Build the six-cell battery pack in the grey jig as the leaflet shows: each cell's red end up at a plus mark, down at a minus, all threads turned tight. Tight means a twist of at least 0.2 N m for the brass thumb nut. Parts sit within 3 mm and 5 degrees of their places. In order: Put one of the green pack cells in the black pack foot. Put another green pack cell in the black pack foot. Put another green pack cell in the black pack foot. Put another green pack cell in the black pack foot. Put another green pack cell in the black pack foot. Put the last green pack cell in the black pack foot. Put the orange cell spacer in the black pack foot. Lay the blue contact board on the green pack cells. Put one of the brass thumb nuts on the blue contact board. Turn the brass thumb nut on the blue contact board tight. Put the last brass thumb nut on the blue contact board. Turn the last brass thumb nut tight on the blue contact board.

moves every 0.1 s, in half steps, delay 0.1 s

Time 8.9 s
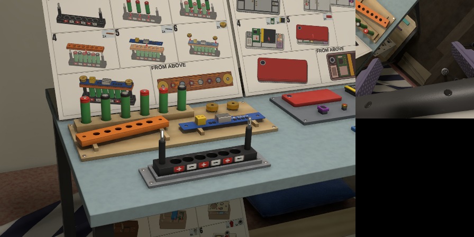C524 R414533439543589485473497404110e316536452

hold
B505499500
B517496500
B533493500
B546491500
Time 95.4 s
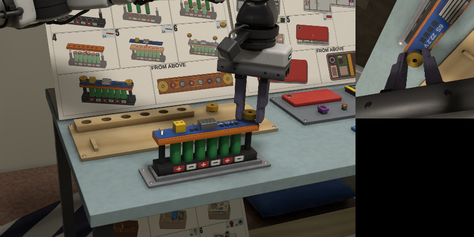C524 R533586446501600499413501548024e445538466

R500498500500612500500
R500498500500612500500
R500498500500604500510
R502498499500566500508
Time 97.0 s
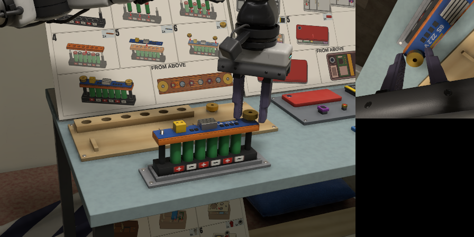C524 R533586446501600499404501527032e445538466

R500500500500388500500
R500500500500388500500
R500500500500388500500
R500500500500390500500e500500500
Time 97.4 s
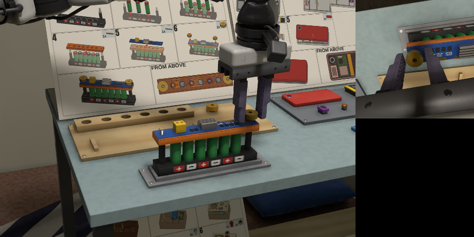C524 R533586446500600499415500448032e445536465

R500500500500390500500
R500500500500388500500
R500500500500388500500
R498500501500388500500
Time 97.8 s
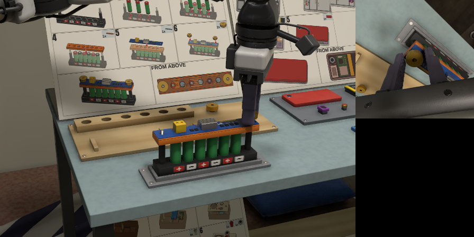C524 R534586446500600499480499402032e445535465

R498500501500388500500
R500500500500390500500
R500500500500390500500
R500500500500388500500
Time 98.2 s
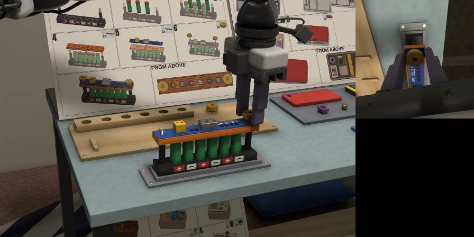C524 R533586446500600499558499419032e445533465

R500500500500388500500
R500500500501388502500
R500500500501388502500e499494498
R500498500500390500500
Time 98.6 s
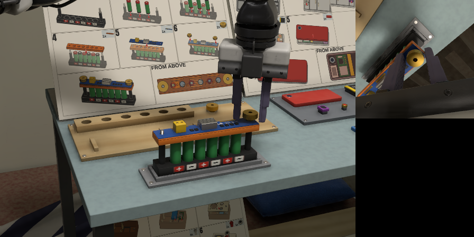C524 R533586446500600499599500488032e445531465

R500500500500390500500
R500500500500388500500
R500500500500396500500
R500500500500434500500
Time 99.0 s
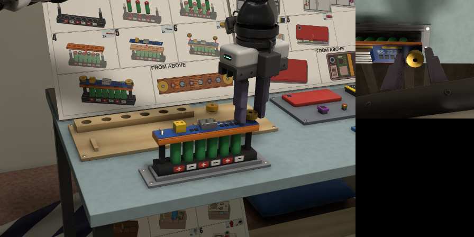C524 R533586446500600499577500564032e444529464

hold
R500500500
R500500500500500500500
hold
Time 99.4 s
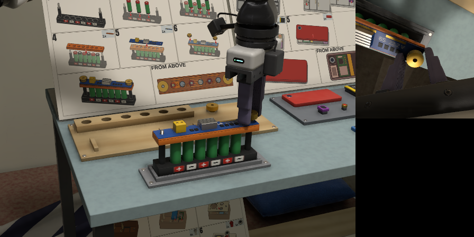C524 R533586446501600499555501584032e444528464

hold
R500500500500500500468
hold
R501500502
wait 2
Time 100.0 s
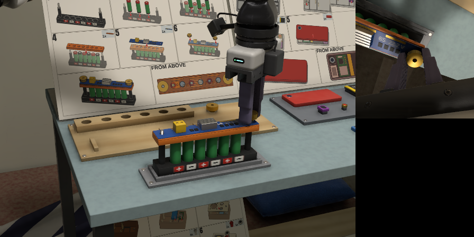C524 R533586446501600499555501584024e444528464

hold
R500500500501508502500
R500500500501546502500
R500500500500588500500
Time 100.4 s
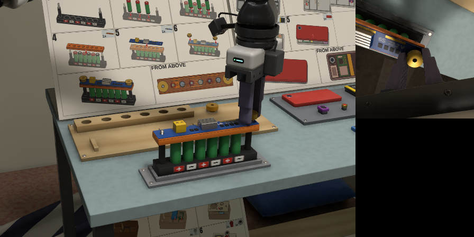C524 R533586446500600499560501580024e444528464

R500500500500608500500
R500500500500610500500
R500500500500610500500
R500500500500612500500
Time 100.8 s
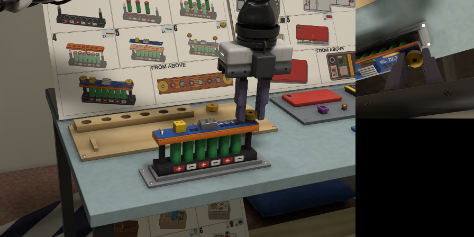C524 R534586446500600499599500516024e445530464

R500500500500612500500
R500498500499612498500
R499498498500612500500e502520503
R499498498500612500500
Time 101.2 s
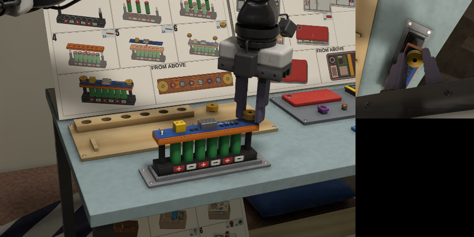C524 R534586447501600499578499438024e445532465

R500500500498610501500
R500498500498610501500
R500498500500612500500
R500498500500612500500
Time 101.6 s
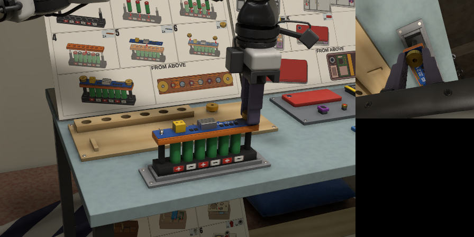C524 R533586446500600499508499400024e445535465

R500498500500612500500
R500498500498612501500
R500498500498612501500
R500498500500612500500
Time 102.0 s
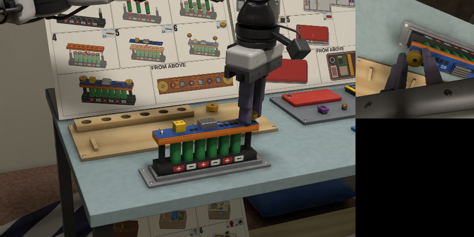C524 R533586447500600499432500426024e445536465

R499498498500612500500
R500498500498610501500
R500498500498610501500
R500498500500612500500
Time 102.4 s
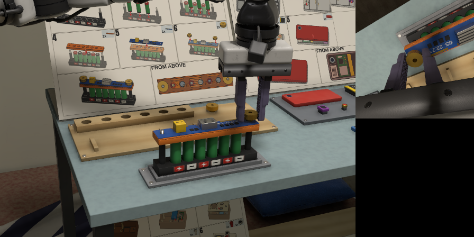C524 R534586447501600499400501499024e445537466

R499498498500612500500
R499498498500612500500
R500498500500612500500
R500498500498612501500
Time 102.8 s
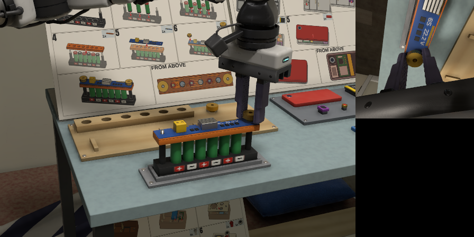C524 R534586446501600499432501573024e445538466

R500498500500612500500e506510499
R499498498500604500510
R500498500500566500508
hold
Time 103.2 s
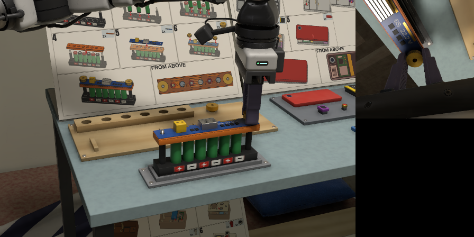C524 R533586446500600499501501600024e445540466

hold
R500500500500492500500
R500500500500454500500
R500500500500414500500
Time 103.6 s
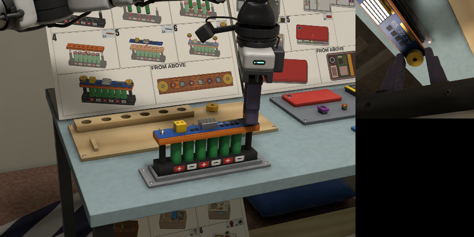C524 R534586446500600499500501600032e446540466

R500500500500392500500
R500500500500388500500
R500500500500388500500
R500500500500388500500
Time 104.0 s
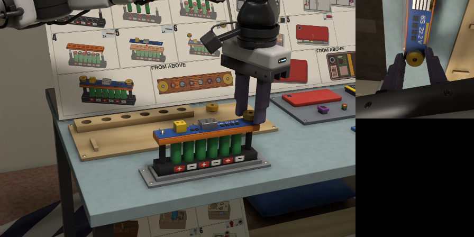C524 R534586446501600499429501571032e445538466

R500500500500388500500
R500500500500390500500
R500500500500390500500e500502500
R500500500500388500500
